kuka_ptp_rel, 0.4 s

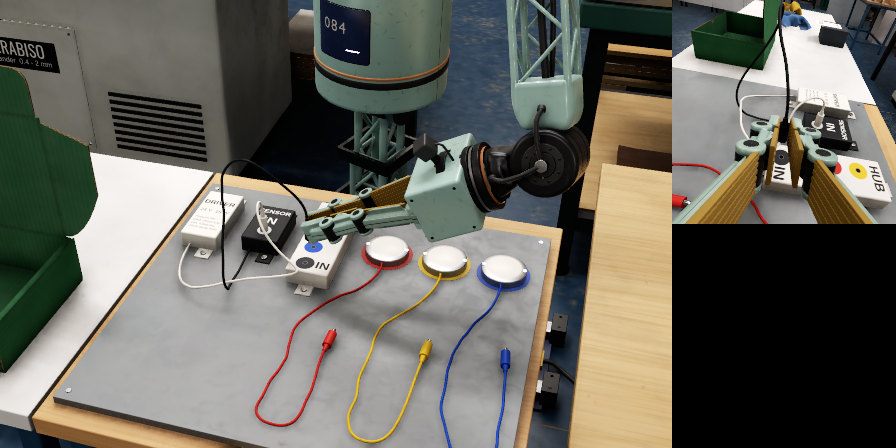R joints -50 66 90 -53 75 156, 680 370 108, 32 -82 -47, -93 -38 3, 11. Torso joints 241. Base. Camera 1480 1013 853, -64 -49 -59, -61 80 -1

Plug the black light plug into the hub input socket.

PTP_REL {A1 0.06, A2 2.93, A3 -1.41, A4 -0.28, A5 0.74, A6 3.42}
GRIP(0.2)
